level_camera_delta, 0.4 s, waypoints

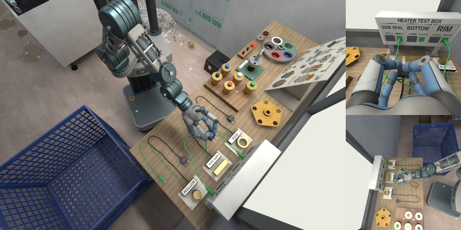R 152 675 193, 65 48 -59, -73 62 -29, 30, tips 0 -16 151, 9 0 148, 0 33 158, -33 0 158. Base. Camera 834, -2 92 39, 100 2 0

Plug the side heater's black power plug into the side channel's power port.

R583472491501506502499t500487506i520500509m500495499r507500499 B500500500
